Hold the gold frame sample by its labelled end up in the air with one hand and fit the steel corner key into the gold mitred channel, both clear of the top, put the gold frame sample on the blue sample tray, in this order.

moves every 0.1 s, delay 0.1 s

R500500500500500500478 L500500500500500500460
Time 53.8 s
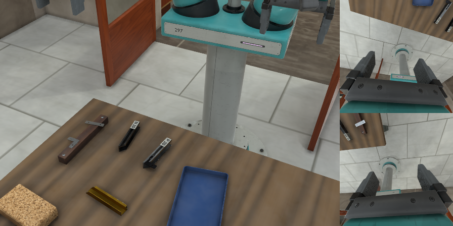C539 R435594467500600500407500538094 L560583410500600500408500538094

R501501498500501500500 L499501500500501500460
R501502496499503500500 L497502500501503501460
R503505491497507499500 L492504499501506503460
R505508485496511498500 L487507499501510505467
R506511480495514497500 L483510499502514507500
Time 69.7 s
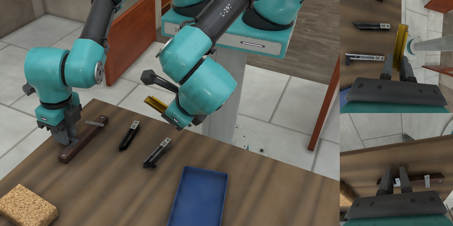C539 R440652411499600499542501591018 L504637415468578553557471577019

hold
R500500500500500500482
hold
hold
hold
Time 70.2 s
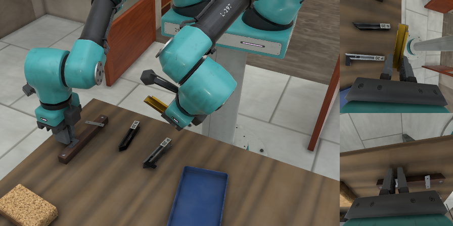C539 R440652411499600499542501591009 L504637415468578553557471577019

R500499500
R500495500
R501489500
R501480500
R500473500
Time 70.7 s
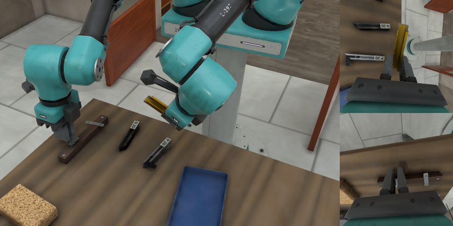C539 R440648411499600499542501591009 L504637415468578553557471577019

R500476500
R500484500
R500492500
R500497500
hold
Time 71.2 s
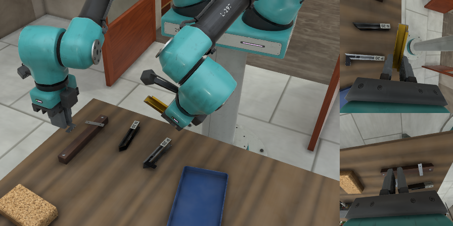C539 R440640411499600499542501591009 L504637415468578553557471577019

hold
R500498500499498500500 L499495501500500499500
R502495501498496501500 L498491503500500497500
R504489503496493503500 L497487506501498494500
R506484505494489504500 L495488509502497490500
R508481507493486505500 L493491512502497488500
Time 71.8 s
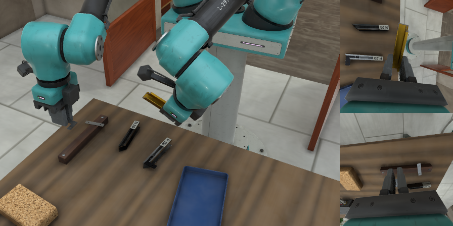C539 R441637412497600495534506594009 L503633417472580554553466578019

R509482507492485506500 L493496512502496487500
R510487506492485506500 L495499509501497490500
R509492507493484507500 L496500506501498494500
R509496507493484508500
R509498507493485508500
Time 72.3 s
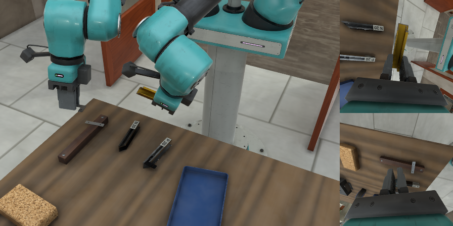C539 R446630416488597479505521598009 L500631421483582555542456579019

R508500506493486508500 L500500500500500500500
R508499506494485509500
R509499507494485510500
R509499507494486510500
R508499507494486511500
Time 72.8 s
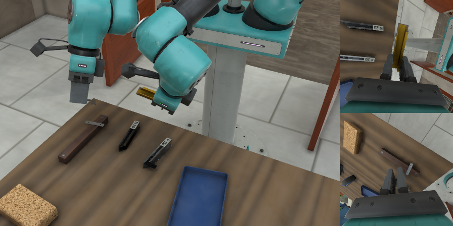C539 R451629419480591463473531591009 L500631421483582555542456579019

R509499506495486511500
R509499506495487511500
R508498506495487511500
R508496507495487511500
R509495507496487512500
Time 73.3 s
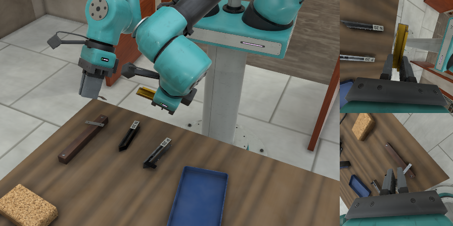C539 R456628423472582449445530578009 L500631421483582555542456579019

R508494507496488513500
R508493506496488513500
R508493506496488514500
R508493506496489515500
R509494507496489515500
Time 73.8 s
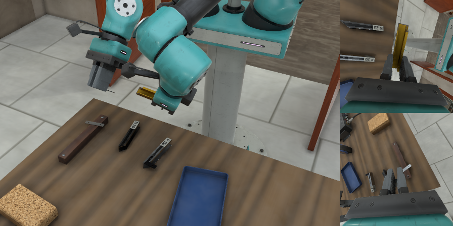C539 R460625427466570437423518561009 L500631421483582555542456579019

R509494507497490515500
R508493507497490515500
R509493506497490516500
R510494506498492515500
R512495504498493513500
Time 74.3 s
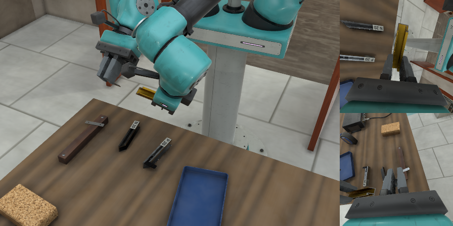C539 R465621431461555426411497545009 L500632421483582555542456579019

R512497501499495509500
R512500498499498505500
R510501497499499503500
R507501497
hold
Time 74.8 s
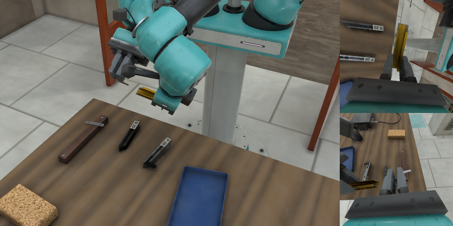C539 R471620431459548422409487540009 L500631421483582555542456579019

hold
hold
R502500499
R504499498
R506499497
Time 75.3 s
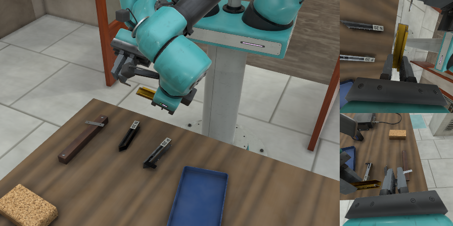C539 R473620430459548422409487540009 L500631421483582555542456579019

R507498496499500500500
R509498495
R509498495499499500500
R506498496
R503498498499500500500
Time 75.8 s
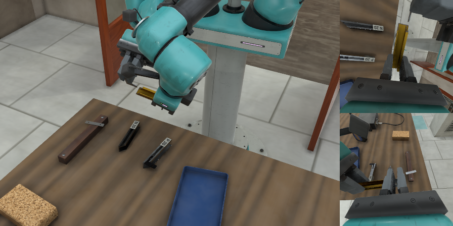C539 R477619428460547422409487539009 L500631421483582555542456579019

R502499499
hold
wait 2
R500500500500500501500
R501500499499500501500
R502500499498499501500
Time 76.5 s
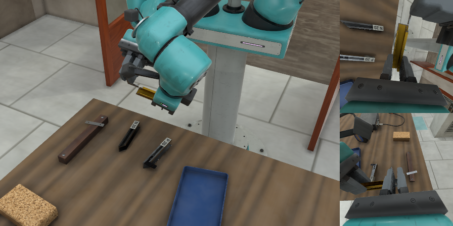C539 R477619427459546421409487539009 L500631421483582555542456579019

R503500499
R504501498
R505501497
R505501498
R505501498
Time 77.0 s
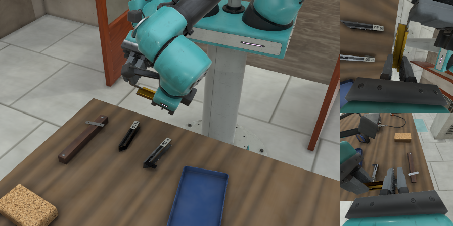C539 R479619426460545420409487539009 L500631421483582555542456579019

R505501498
R505500498
R504500498
R504501498
R505501498
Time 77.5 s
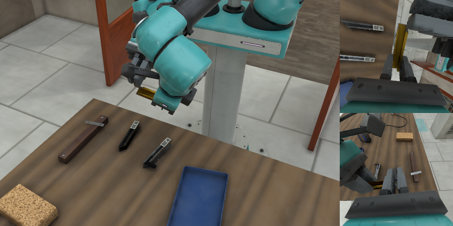C539 R482620425460545420409487539009 L500631421483582555542456579019

R505501498
R505501498
R505501498
R505500498
R504500498
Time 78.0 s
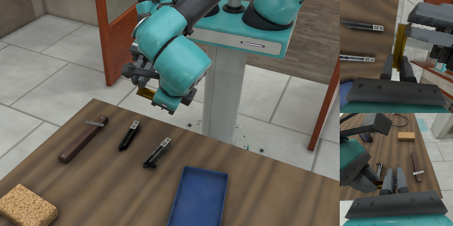C539 R484620424460545420409487539009 L500632421483582555542456579019

R504501498
R500500500500500500500 L500500500
hold
hold
hold
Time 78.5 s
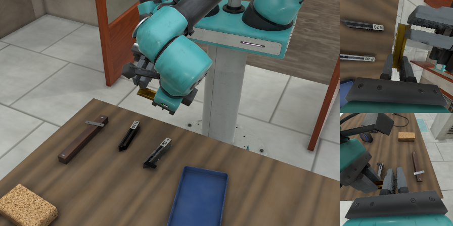C539 R485620424459545420409486539009 L500631421483582555542456579019

hold
hold
R500500500500500500515
hold
hold
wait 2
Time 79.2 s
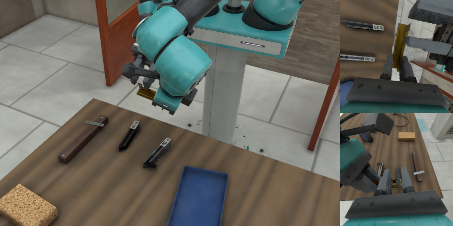C539 R485620424459545420409486539024 L500631421483582555542456579019

hold
R500499500
R501496502
R503491504
R503486508
R501483513 L500500499499499500500
R498481520 L501501496498496498500
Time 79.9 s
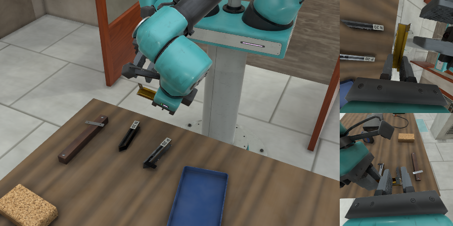C539 R485615428459545420409486539024 L500632421483582554542456580019

R495482526 L503502492497493497500
R494486524 L505504487495489496500
R494491518 L506504484494486495500
R496495510 L507504482493484495500
R498498504 L507505482493483495500
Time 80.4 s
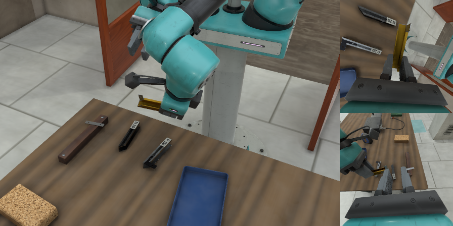C539 R483608438459545420409486539024 L503633414480588542520461590019

L507505481493483495500
L506505482493483496500
L506504482493483497500
L507504482493482497500
L507504482493482498500
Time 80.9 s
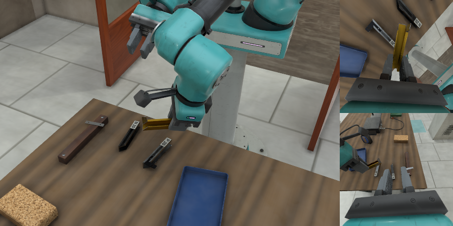C539 R483608438459545420409486539024 L506636404476594523486473595019

L507504481494482499500
L507504481494482499500
L507504482494482499500
L507505482494483499500
L507507482495483498500
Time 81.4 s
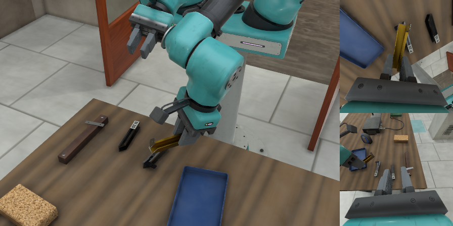C539 R483608438459545420409486539024 L510638394473596504455484588019

L508507482496482497500
L508508482496482497500
L508509482496482497500
L508509482497482497500
L509508482496481497500
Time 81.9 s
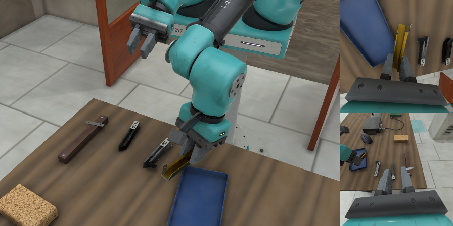C539 R483608438459545420409486539024 L515643384480597490427492568019

L508508483496482497500
L507508484496483498500
L507508484496484499500
L506505487496487499500
L504504492498492499500
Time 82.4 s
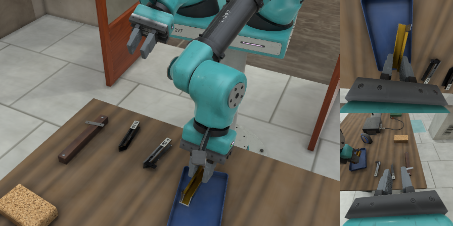C539 R483608438459545420409486539024 L519647376488597478410499544019

L502502496499496500500
hold
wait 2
L500501500
L500503500
L500505500
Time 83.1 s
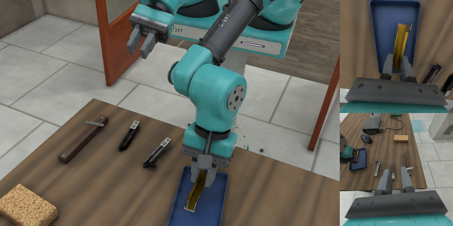C539 R483608438459545420409486539024 L519648375489597477408499540019

L500506500
L500506500499499500500
L500505500
L500505499
L500506499
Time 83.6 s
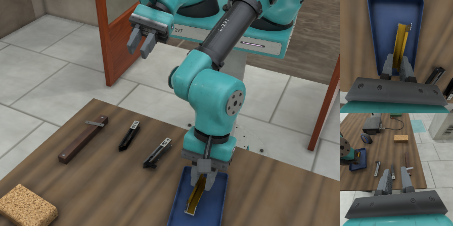C539 R483608438459545420409486539024 L519651375489596476408500540019

L500506500
L499506500
L499505500
L500504500
L501504500
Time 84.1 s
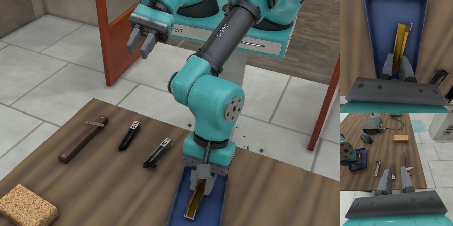C539 R483608438459545420409486539024 L519654375489596476408500540019

L500505500
L500504500
L500500500
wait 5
L500500500500500500512
hold
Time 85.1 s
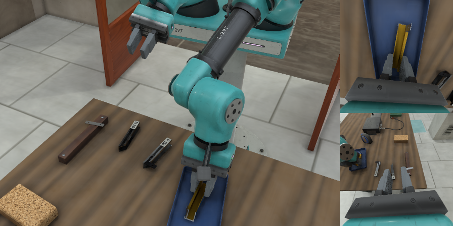C539 R483608438459545420409486539024 L519655375489596476408500540019

hold
hold
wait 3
L500498500
L500495500
L500489501
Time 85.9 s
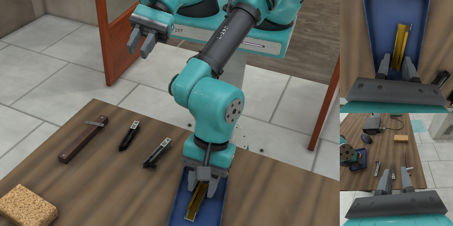C539 R483608438459545420409486539024 L519654375489596476408500540031

L500484501
L500479502
L501475502
L502465503
L503459505500500499500
